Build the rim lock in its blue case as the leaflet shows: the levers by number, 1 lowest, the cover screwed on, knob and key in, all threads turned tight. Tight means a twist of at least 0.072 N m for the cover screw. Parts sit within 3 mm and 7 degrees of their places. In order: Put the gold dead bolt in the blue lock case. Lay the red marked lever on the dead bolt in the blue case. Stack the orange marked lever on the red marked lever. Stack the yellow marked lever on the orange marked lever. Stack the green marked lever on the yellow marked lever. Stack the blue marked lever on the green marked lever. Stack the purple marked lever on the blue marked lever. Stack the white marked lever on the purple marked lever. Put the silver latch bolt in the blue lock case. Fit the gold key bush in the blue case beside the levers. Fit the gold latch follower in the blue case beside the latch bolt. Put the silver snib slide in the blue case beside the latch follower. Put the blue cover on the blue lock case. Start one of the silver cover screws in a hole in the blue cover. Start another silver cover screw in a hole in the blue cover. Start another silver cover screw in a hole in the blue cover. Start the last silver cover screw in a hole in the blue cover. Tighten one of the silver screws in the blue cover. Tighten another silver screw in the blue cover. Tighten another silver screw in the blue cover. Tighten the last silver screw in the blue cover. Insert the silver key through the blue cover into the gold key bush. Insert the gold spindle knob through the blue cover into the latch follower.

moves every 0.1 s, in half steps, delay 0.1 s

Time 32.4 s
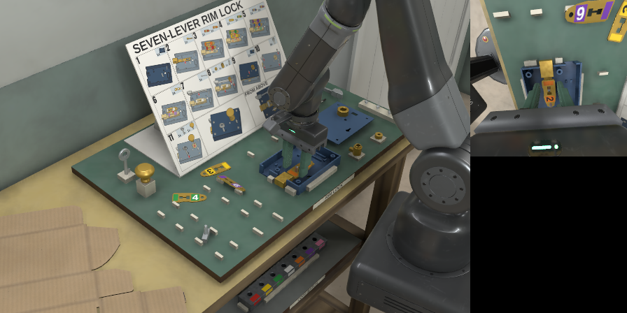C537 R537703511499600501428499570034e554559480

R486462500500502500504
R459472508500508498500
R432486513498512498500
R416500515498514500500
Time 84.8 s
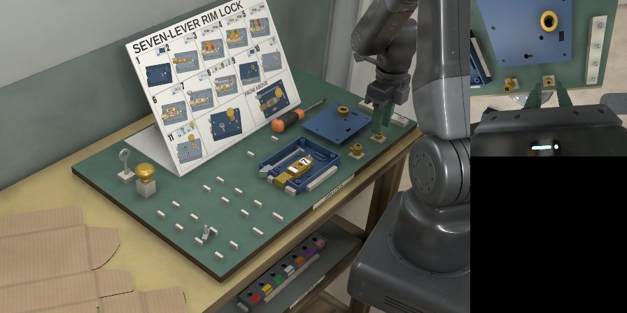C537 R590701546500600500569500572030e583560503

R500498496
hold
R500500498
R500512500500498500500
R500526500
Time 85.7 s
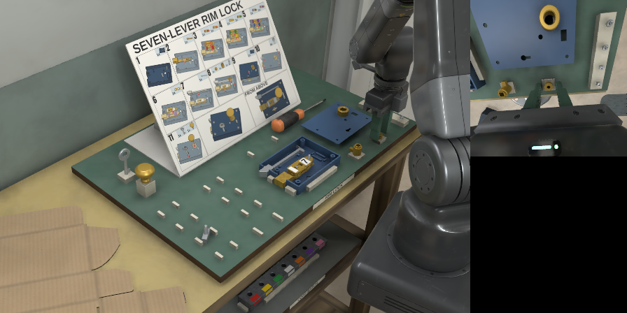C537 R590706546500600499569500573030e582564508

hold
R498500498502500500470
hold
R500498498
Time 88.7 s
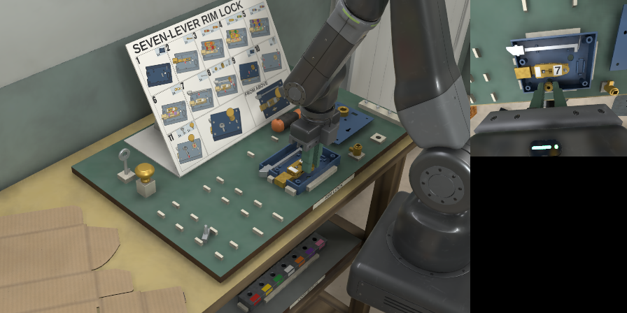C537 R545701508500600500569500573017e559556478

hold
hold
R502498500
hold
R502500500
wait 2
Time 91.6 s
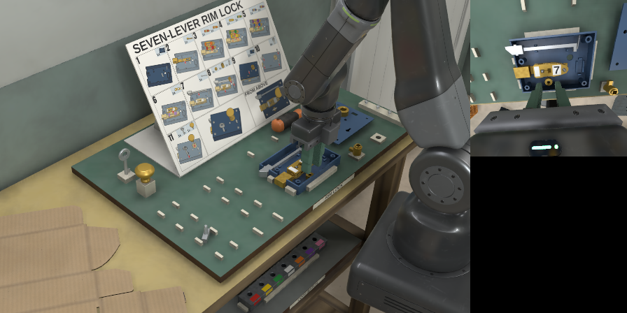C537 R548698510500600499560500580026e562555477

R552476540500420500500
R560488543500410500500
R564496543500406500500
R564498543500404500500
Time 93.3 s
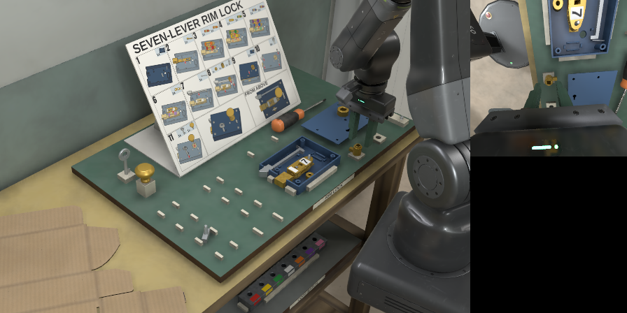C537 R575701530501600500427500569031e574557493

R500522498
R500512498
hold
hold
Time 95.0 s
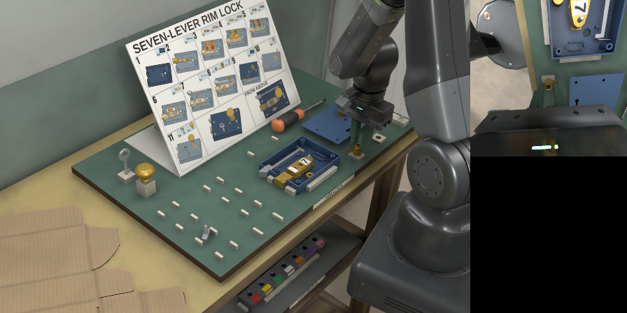C537 R575703530500600500428500569018e574558496

R476470497
R454470495
R428474492
R411482488
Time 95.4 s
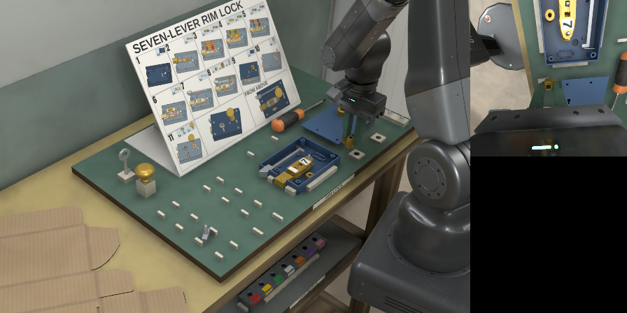C537 R566697529500600500428500569018e572556488

R407488488
R415494489
R436502493
R460508494
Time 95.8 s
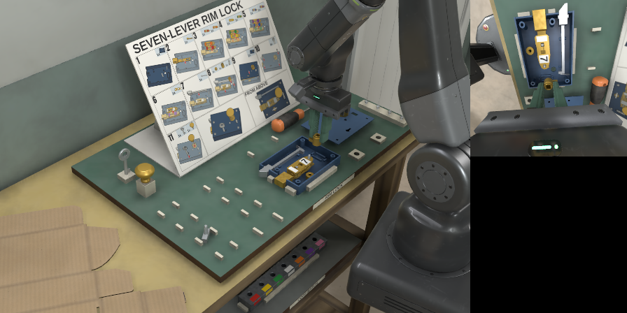C537 R548696527501600500428500569018e564556485

R482506498
hold
R502500498
hold
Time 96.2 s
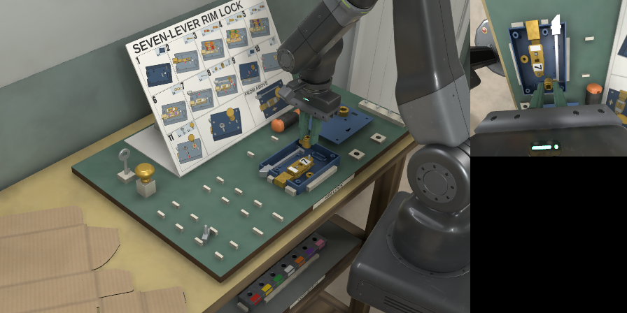C537 R546697527500600500428500569018e563557485

hold
hold
R500504498
R500512500500502500500
R500514500
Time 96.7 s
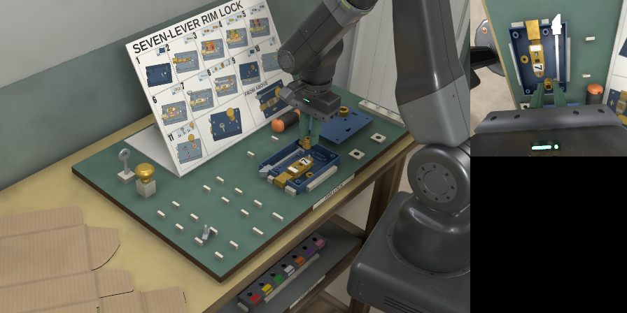C537 R546699527500600500428500570018e562558486

R500514500
R502516498
R502522498
R500524498
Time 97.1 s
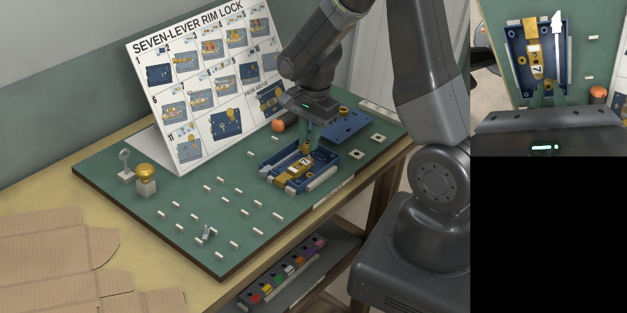C537 R546703527500600500428500570018e559560490

R500520498
R500510498
hold
hold
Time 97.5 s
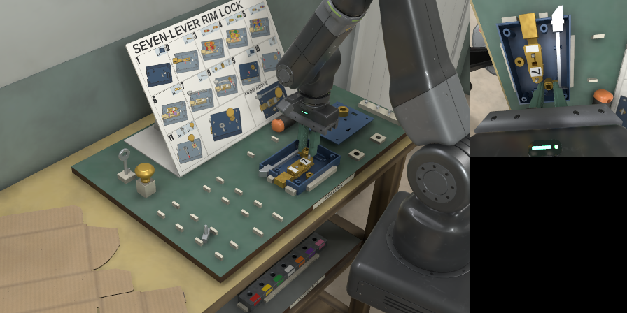C537 R546705527500600500428500570018e557562491

R502500498500500500510
R502500498500500500508
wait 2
R500500500
hold
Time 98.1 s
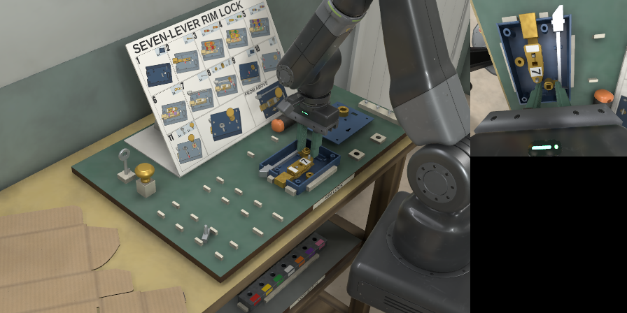C537 R546705527500600500428500570026e557562492

R500486498
R500464498
R488456483500506500493
R467462456500518500500
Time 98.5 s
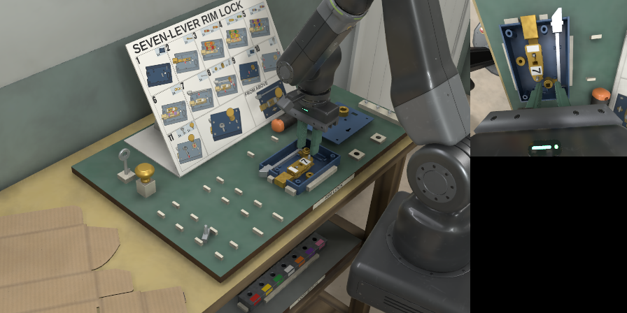C537 R545700527500600500429500570019e560558487

R445476434500528498500
R434488420500534500500
R429494416500538500500
R429496414500538500500
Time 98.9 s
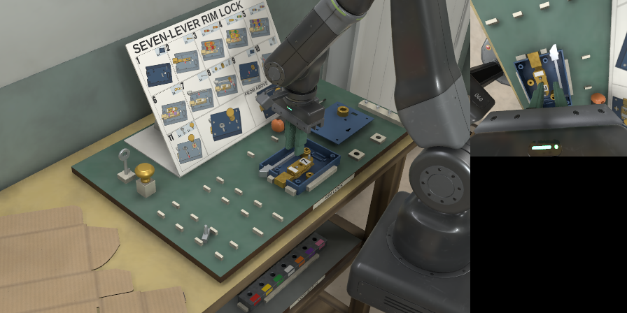C537 R533696513501600500445500584019e557556475

R429498414500538502500
R431498414500538502500
R429498414498538502500
R429498414498538502500
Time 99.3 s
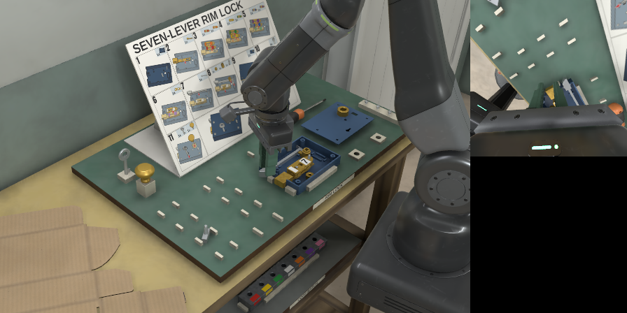C537 R517695494501600501471499596019e551556464

R429498414498538500500
R429498414500538500500
R429500416500536502500
R432502420498534502500
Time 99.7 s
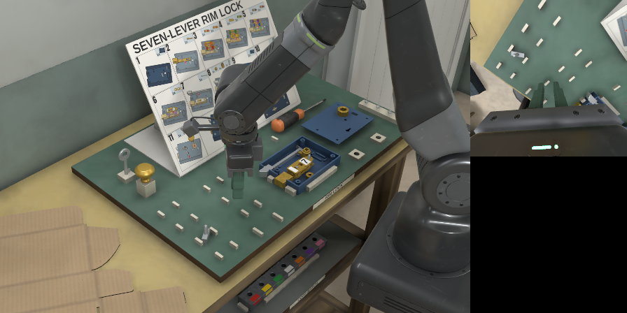C537 R502695476501600501500499600019e545558454

R445506436498530502500
R463512454500522500500
R479512474500512500500
hold
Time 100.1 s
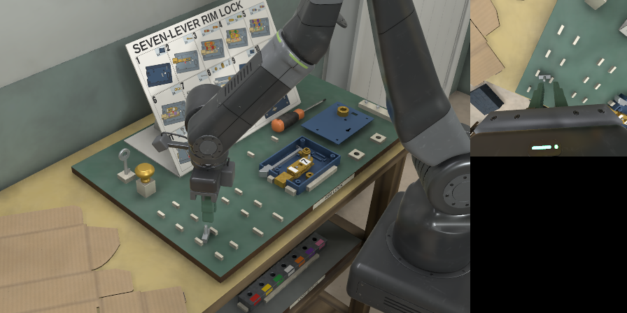C537 R491697463501600501519499598019e540562448

R500500500498500502500
hold
hold
R502512500
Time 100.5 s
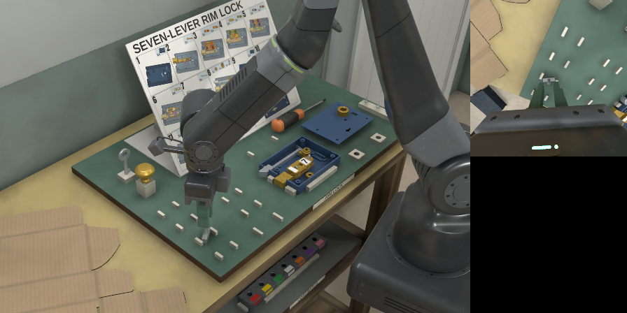C537 R490697463500600500519500598019e539562448

R502526500
R502528500
R502522500
R502512500
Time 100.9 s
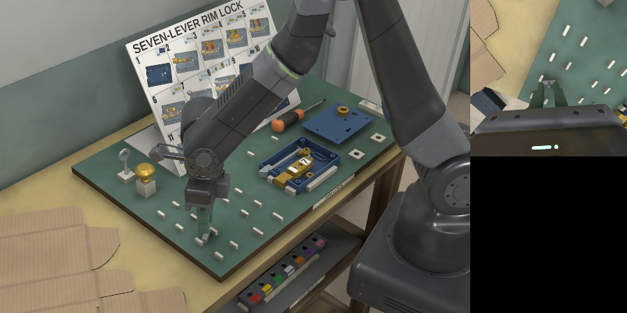C537 R490703463500600500519500598019e535564448

hold
hold
R502498500500502502481
hold
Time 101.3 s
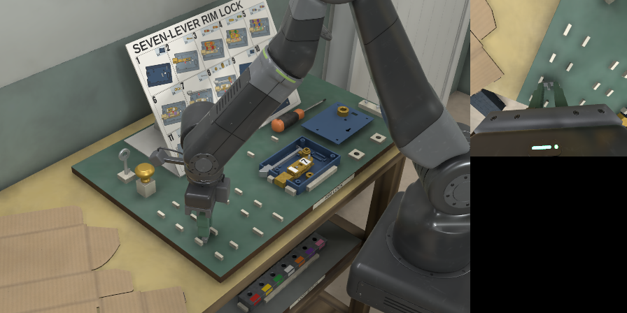C537 R490703463500600500520500598019e535565448

R502498500500500500500
hold
hold
hold
R502496502
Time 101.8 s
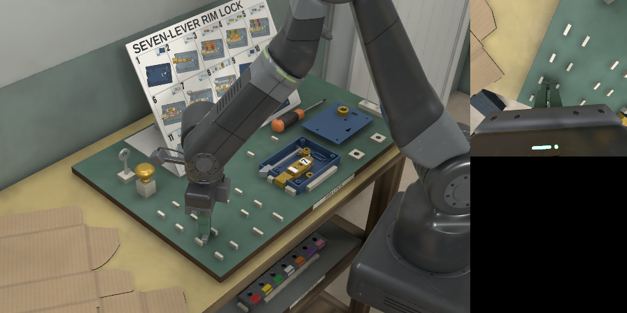C537 R490703463500600500520500598006e535565448

R502486502
R504474502
R513456509500496500500
R524444523500488500500
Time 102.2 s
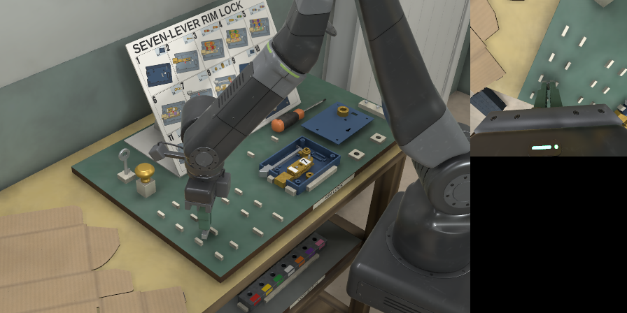C537 R491698464500600500519500598006e539562449

R547450547500478500500
R567466568500472500500
R576484577500466500500
R576494579500464500500
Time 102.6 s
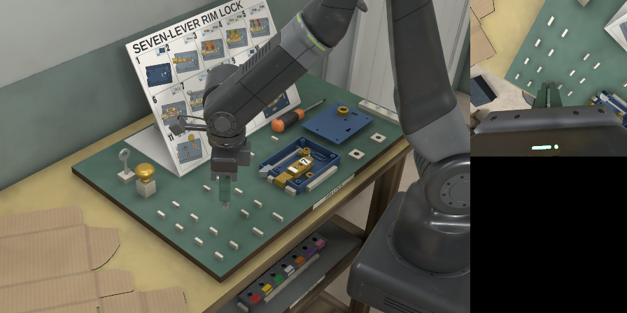C537 R506690478500600499495501600006e552555455

R578498581502464498500
R578500581502464498500
R578500581502464500500
R578500581500464500500
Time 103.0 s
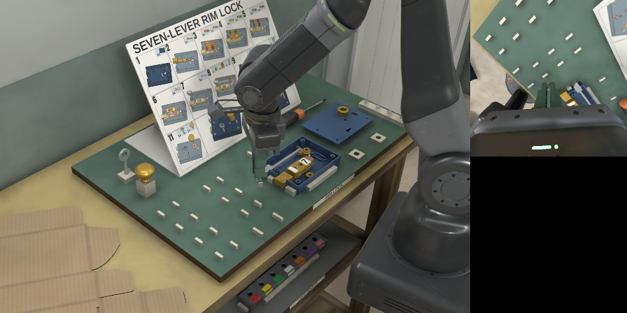C537 R522690496500600499469501595006e559553463

R578500581500464500500
R578500581502464498500
R578500581502464498500
R578500581502464500500
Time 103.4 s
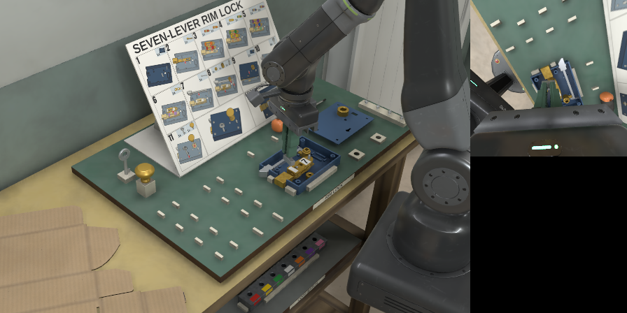C537 R539690513500600499444501583006e565553472

R574506577502466500500
R567512570502468498500
R547518551502476498500
R529522531502486500500
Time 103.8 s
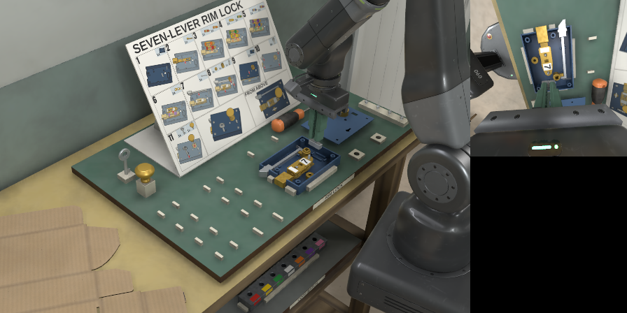C537 R551693525500600499430500571006e568554481

R513516513
hold
hold
hold
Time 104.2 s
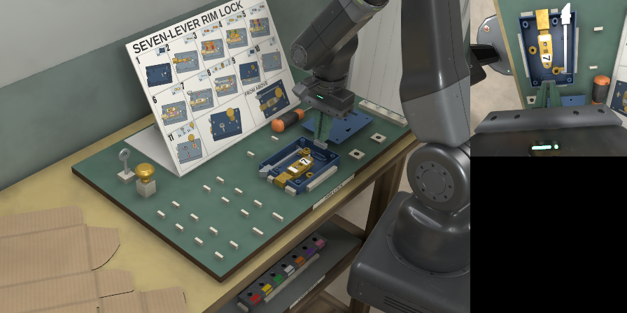C537 R552695527500600500428500569006e567555484

R500506498
R500512498500500498500
R500514498
R500512498
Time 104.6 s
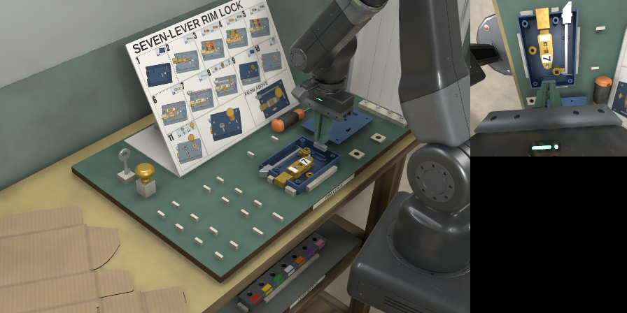C537 R552697527501600500428501569006e565556486

R500516498
R500520498
R500522498
R500520498
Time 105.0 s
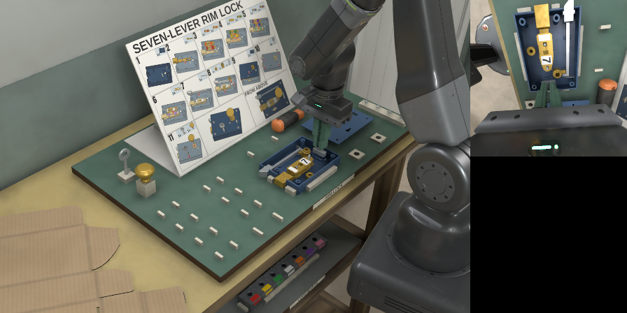C537 R552702527501600500428501569006e562559489

hold
R502502498
hold
hold
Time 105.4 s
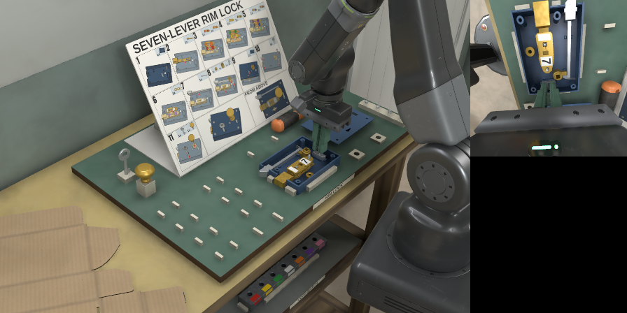C537 R552703527500600500428500569006e562559490

R500500500500500500510
R500500500500500500507
hold
hold
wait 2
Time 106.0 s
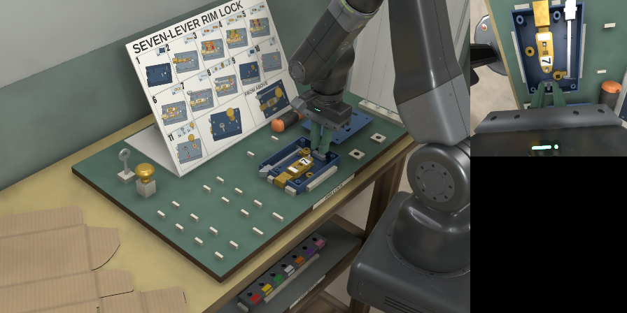C537 R552703527500600500428500569013e561560490

R500496498
R500482498
R504468502500504500528
R515466528500532500500
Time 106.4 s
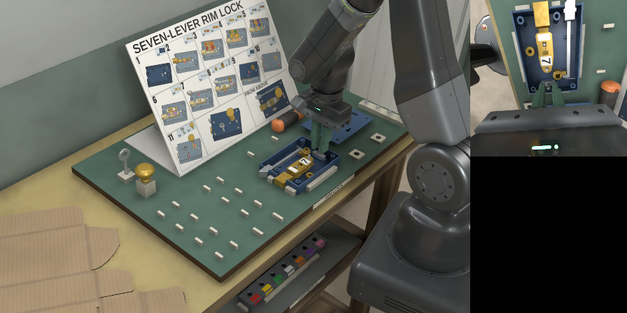C537 R552700527500600500428501569013e564558488

R528474555500564500500
R538486577500586500500
R541494585500596500500
R543500587500600498500
